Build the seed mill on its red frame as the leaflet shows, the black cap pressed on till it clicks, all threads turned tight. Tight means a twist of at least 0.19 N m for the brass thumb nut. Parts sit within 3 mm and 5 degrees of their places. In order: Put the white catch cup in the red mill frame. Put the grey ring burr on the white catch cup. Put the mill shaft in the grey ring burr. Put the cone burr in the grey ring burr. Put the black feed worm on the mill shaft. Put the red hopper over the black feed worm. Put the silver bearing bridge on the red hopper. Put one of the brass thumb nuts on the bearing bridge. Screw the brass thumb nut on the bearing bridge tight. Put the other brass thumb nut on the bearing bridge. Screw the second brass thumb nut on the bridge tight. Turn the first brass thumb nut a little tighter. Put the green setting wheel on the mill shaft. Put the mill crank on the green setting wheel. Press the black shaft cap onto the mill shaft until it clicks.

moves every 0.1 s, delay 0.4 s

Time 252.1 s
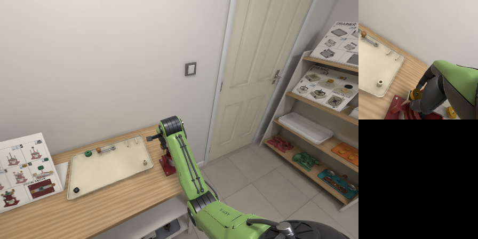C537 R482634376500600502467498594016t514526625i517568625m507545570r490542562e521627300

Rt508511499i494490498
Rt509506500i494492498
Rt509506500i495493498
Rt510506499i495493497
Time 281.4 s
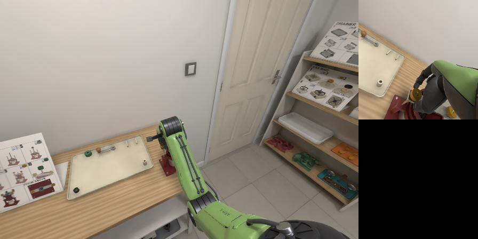C537 R482634375500600502467498594013t505528625i525565626m506545569r490542561e521627300

Rt515510499i493487495
Rt516511497
Rt516513496i494486493
Rt517514495i494485493
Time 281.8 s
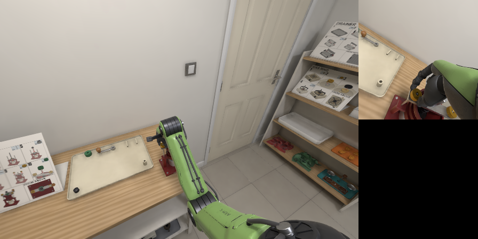C537 R482634375500600502467498594000t502537624i529558625m506545569r490542561e521627299

Rt517514495i494485493
Rt517515495i495484494
Rt517516495
hold
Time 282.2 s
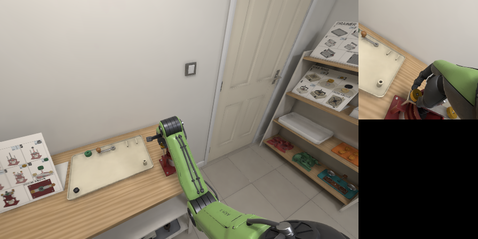C537 R482634375500600502467498594003t503535624i525560626m506545569r490542561e521627299

Rt513496501i496503500
Rt513493502i496506500
Rt513492501
Rt502497500i502503499
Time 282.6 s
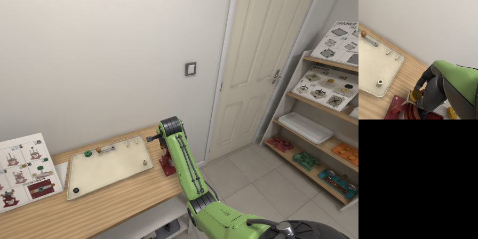C537 R482634375500600502466498594004t503534623i519561625m506545569r490542561e521627299

Rt491500500i509499500
Rt485505500i514496500
Rt486508500i513493500
Rt494509500i506492499
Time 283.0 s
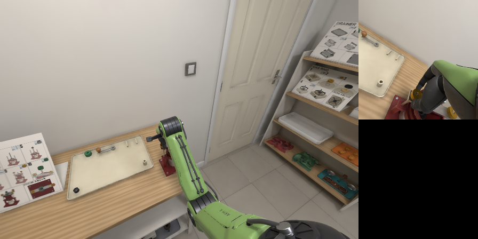C537 R481634375500600502467498594014t515527625i515567626m507545569r490542561e521627300

Rt505513499i497488497
Rt513516498i492484495
Rt516511499
hold
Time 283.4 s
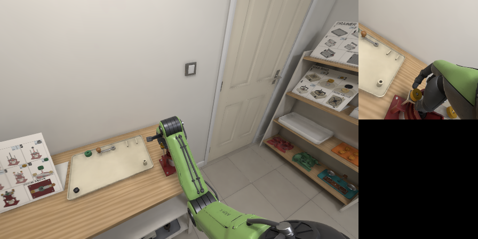C537 R482634375500600502467498594010t502529625i528564625m506545569r490542561e521627299

Rt516511498i494487495
Rt516512496i493486494
Rt516513495
Rt517514495i493486493
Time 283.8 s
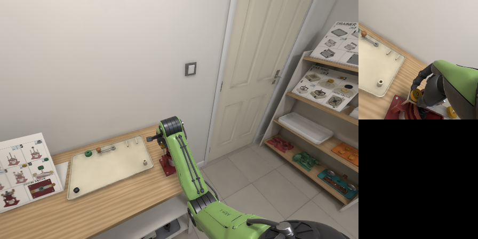C537 R482634375500600502467498594001t502536625i528558625m506545569r490542561e521627300

Rt518515495i494485493
Rt518516495
Ri498484494
Rt512515495
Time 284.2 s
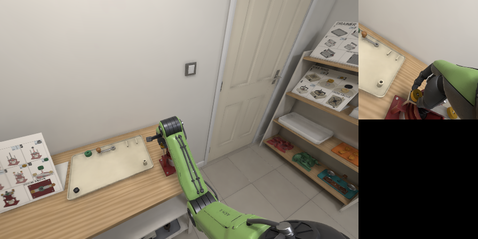C537 R481634375500600502466498594003t502534624i525559625m506545569r490542561e521627299

Rt513509498i500490497
Rt513498501i499501500
Rt514492502i499507501
Rt513493501i499506500
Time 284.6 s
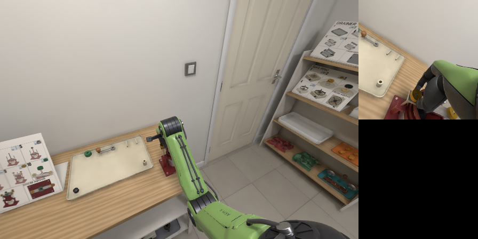C537 R481634375500600502466498594005t504534623i517561625m506545569r490542561e521627299

Rt505497500
hold
hold
hold
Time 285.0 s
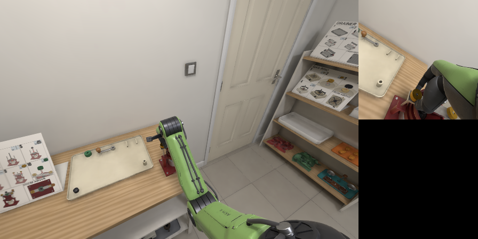C537 R481634375500600502466498594011t510529624i515564625m507545569r490542561e521627299

Rm500500502r500499503
Rr500499505
R500500500t500498500i500502500m500500502
Rm500500502
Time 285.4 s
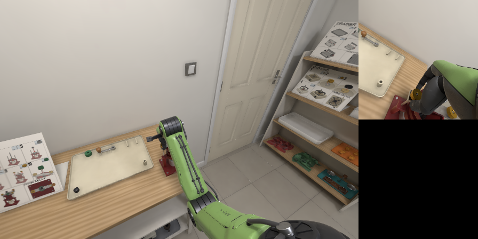C537 R482634375500600502467498594016t516525624i515568625m507545569r490542561e521627299

R500501500
Rm500500502
hold
R499501500m500499501
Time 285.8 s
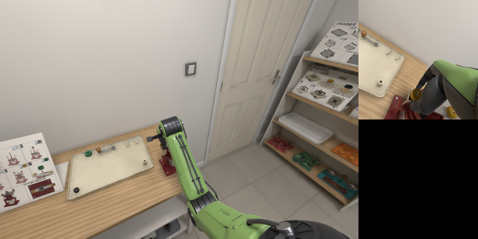C537 R482634376500600502467498594017t515525624i515569625m507545571r490541565e521627300

hold
Rm500499501
hold
R500501500
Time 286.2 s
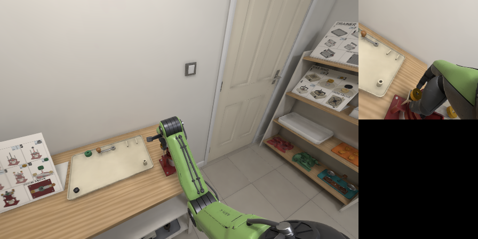C537 R482634376500600502467498594019t515524624i515570625m507545573r490541566e521627299

hold
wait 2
R500501500
hold
hold
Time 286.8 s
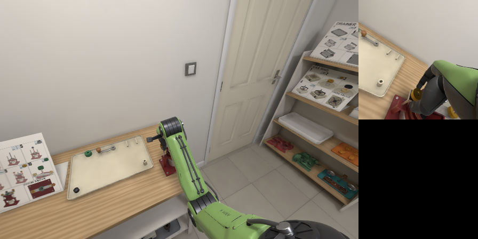C537 R482635376500600502467498594018t515524624i515570625m507543574r490541566e521627299

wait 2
R500499500
R500498499
R500497499
hold
R499498500
hold
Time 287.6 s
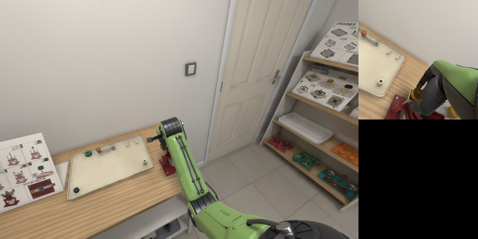C537 R482635376500600502467498594018t515524624i515570625m507543574r490541566e521627299

hold
R500500500
hold
Rt500503500i500497500
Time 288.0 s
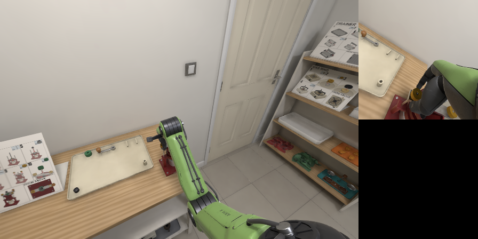C537 R482634375500600502467498594018t515524624i515570625m507543574r490541566e521627299

Rt500504500i500496500
hold
Rt500504500i500496500
Ri500496500
Rt500499500i500496500
Rt500502499i500497499
Rt500509498i501491498m500500498r500500498
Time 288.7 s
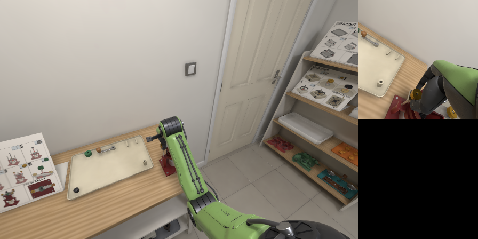C537 R482634375500600502467498594014t515527624i515567625m507543574r490541566e521627300

Rt501515496i502487495m500500497r500500497
Rt501511497i502490497m500500497
Rt501512497i502489497m500500497r500500497
Rm500500497r500500497
Rt501512497i501488497m500500497
Rm500500497r500500497
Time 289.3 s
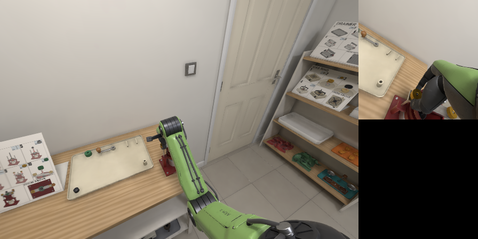C537 R482634376500600502467498594010t515529624i515564625m507543573r490541564e521627299

Rt501513497i501487496m500500497
Ri502487496m500500497r500501497
Rm500500497
Rt501514496i502486496m500500497r500501498
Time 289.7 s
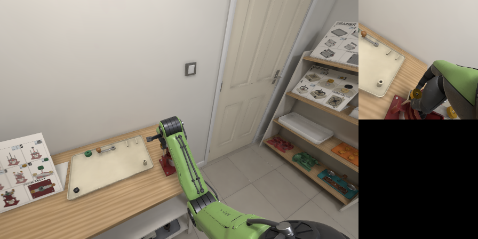C537 R482634375500600502467498594010t515529624i516564625m507544569r490541561e521627299

Rt502514496m500501498r500501498
Rr500501499
Rt502515495m500501499
Ri503485495r500501500
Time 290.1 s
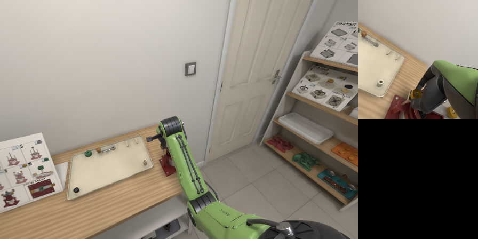C537 R482634375500600502467498594010t515529624i515564625m507544565r490542557e521627300

Rt502516495i503484494
Ri502484495m500500501r500500501
Rt500501499i500499499m500500502r500499502
Rt500495500i500505500m500500503
Rt496496500i504504500r500499502
Rt490499500i509501500m500500503r500499502
Rt486504500i513496500
Rt487507500i512493500r500500502
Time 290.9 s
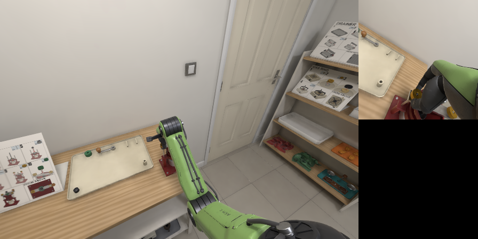C537 R482634375500600502467498594010t515529624i515564625m507545563r490543557e521627299

Rt495509500i506492500m500500501
Rt505513499i498488498m500500501
Rt512517498i492484495r500500501
Rt515511499m500500501
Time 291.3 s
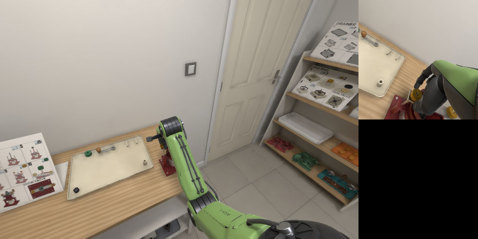C537 R482634375500600502467498594014t505527624i524566625m507545567r490541559e521627300

hold
Rt515510498i494488495
Rt515511497i493487495m500500501r500500501
Rt516512496i493487494
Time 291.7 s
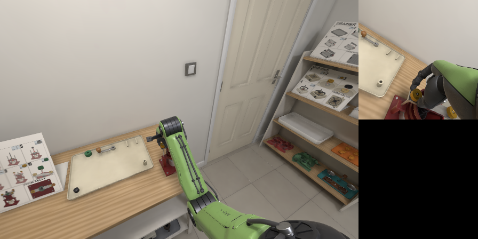C537 R482634375500600502467498594000t502536624i529557625m507545568r490542561e521627300

Rt516513496i493487494
Rt517514495
Rt518515495i496486494
Rt518516495i497485494
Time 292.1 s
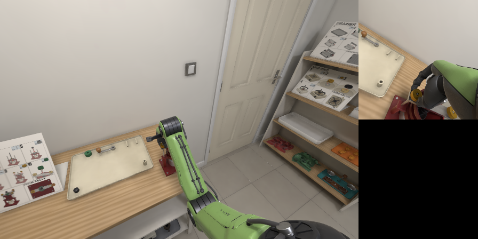C537 R481634375500600502467498594001t502535624i526558625m507545569r490542561e521627299

Rt513497501i495504500
R504499500t513495501i496506500
Rt512494501i497508500
Rt504497500i501504500
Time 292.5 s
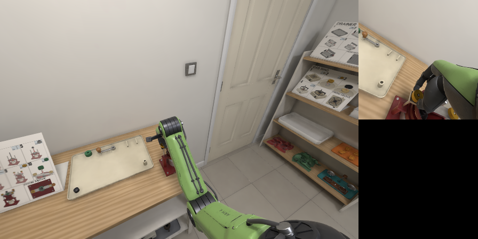C537 R481634375500600502466498594005t502533623i520560625m507545569r490542562e521627299

Rt494499500i507501500
Rt488503500i512497500
Rt486507500i513493500
Rt491508500i508492500
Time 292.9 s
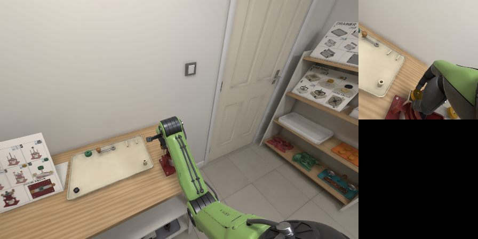C537 R481634375500600502466498594013t513527624i516566625m507545569r490542562e521627299

Rt501511500i501490499
Rt510515499i494485496
Rt514517497i492483494
Rt514510498i493487495
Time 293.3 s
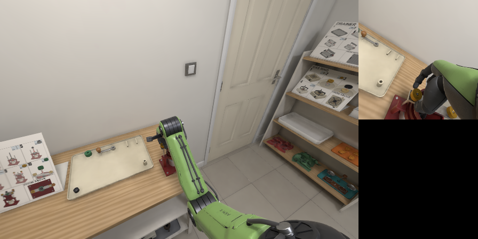C537 R482634375500600502467498594012t503528624i527565625m507545569r490542562e521627299

Rt514510498
Rt514510497i493487494
Rt514511497i493487494
Rt515512496i493487494
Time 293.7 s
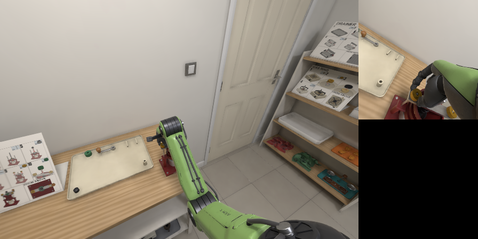C537 R482634375500600502467498594000t502536624i529557625m507545569r490542562e521627299

Rt516513495
Rt517514495i495486494
hold
Rt518516495
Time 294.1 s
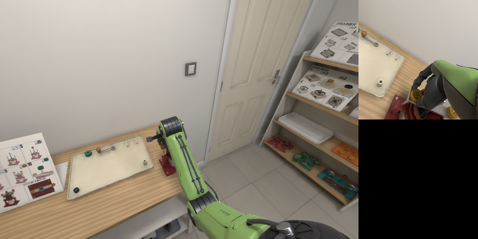C537 R482634375500600502467498594002t503535624i525559625m507545569r490542562e521627299

Rt513513497i498488496
R504499500t513502500i497498499
Rt512493501i496507500
Ri497507500
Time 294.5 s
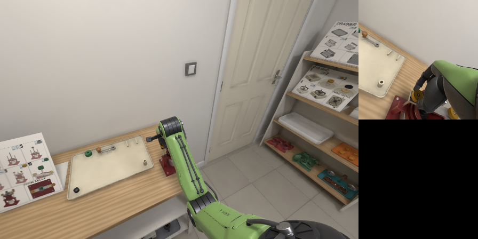C537 R481634375500600502466498594005t502533623i520560625m507545569r490542562e521627299

hold
R501500501
Ri500501500
hold
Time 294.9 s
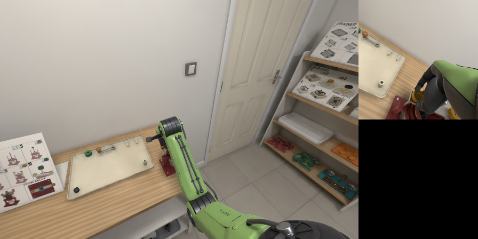C537 R481634375500600502466498594011t506529623i516564626m507545569r490542562e521627299

Rm500500502r500500501
Rt501499501m499499504r500499504
hold
Rt501498501i500502500m499499503r500499503
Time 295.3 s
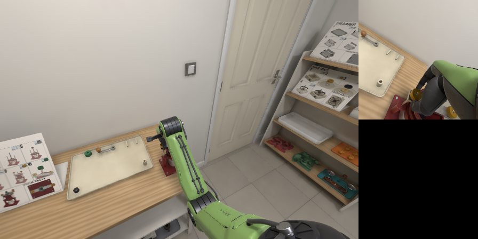C537 R482634376500600502467498594016t514526623i515568625m507545569r490542562e521627300

hold
Rm500500501
R500501499t500499500
hold
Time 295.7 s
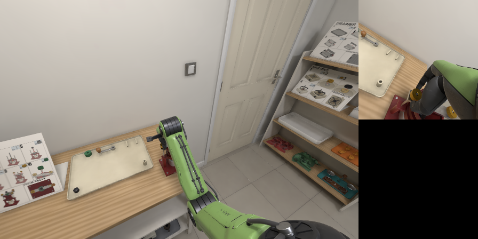C537 R482634376500600502467498594017t515524624i515569625m506543573r490541566e521627300

R499501500
hold
hold
R500501500
hold
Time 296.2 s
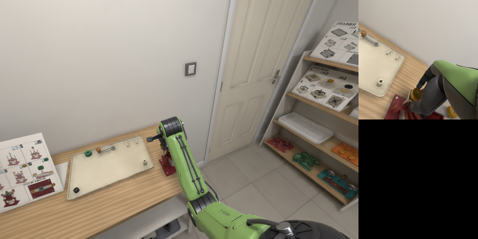C537 R482635375500600502467498594019t515523624i515571625m506543574r490540566e521627299

hold
hold
R500501500
hold
R500501500
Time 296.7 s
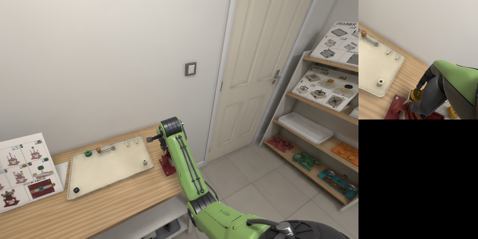C537 R482635376500600502467498594019t515523624i515571625m506543574r490540566e521627299

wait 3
R500499499
R500498499
R500497500
hold
R500498500
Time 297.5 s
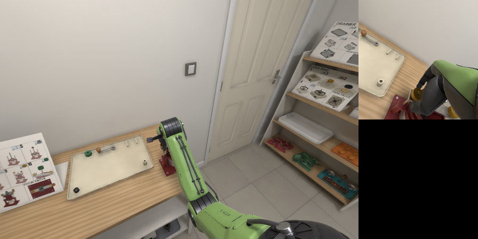C537 R482635376500600502467498594019t515523624i515571625m506543574r490540566e521627299

hold
hold
hold
Rt500505500i500495500
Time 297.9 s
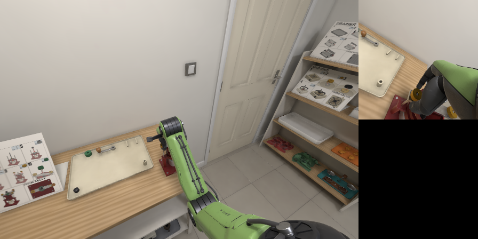C537 R482635376500600502467498594019t515523624i515571625m506543574r490540566e521627299

hold
Rt500505500i500495500
Rt500505500i500495500
Rt500504500i500495500
Rt500499500i500497500
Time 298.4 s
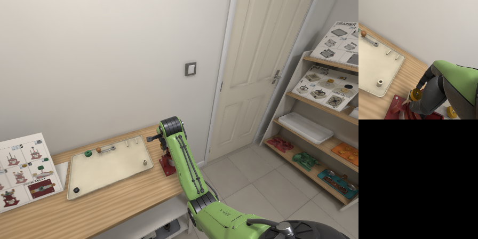C537 R482634376500600502467498594016t515525624i515569626m506543574r490540566e521627300

Rt501506498i501494498m500500499r500500499
Rt501512496i502487496m500500497r500500497
Rt502518495i503483494
Rt501517495m500500497r500500497
Rt501517495i502483494m500500497r500500497
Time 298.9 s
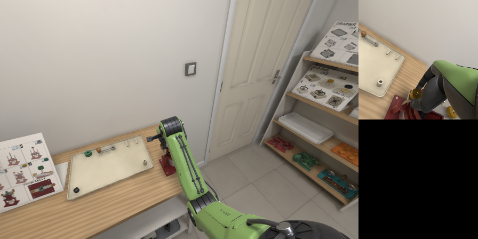C537 R482634376500600502467498594011t515528625i515564626m506543574r490540566e521627300

Rm500500497
Rm500500497r500500497
hold
Rm500500497r500501497
hold
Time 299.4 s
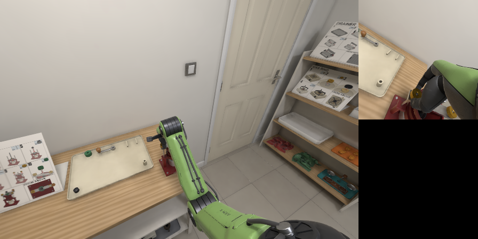C537 R482634376500600502467498594009t515530624i516563625m506544570r490540562e521627299

hold
Rt502522493i504479492m500501497r500501498
Rt503531487i506470486m500501498
Rt503530488i505471487m500501498r500501499
R499499500500501501500t503528489i505472488
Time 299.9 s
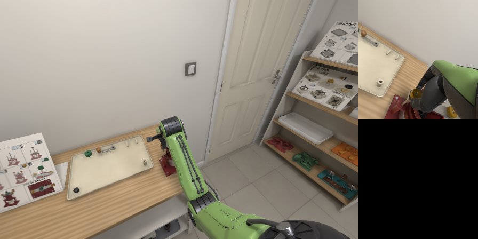C537 R482634376500600502467498594009t515530624i515563625m506544566r490541558e521627299

R500499500499503502500i505473489
R500499500499505503500t503527490i504474489m500500499r500501499
R500499500499506504500t503526490
R501499500499506504500
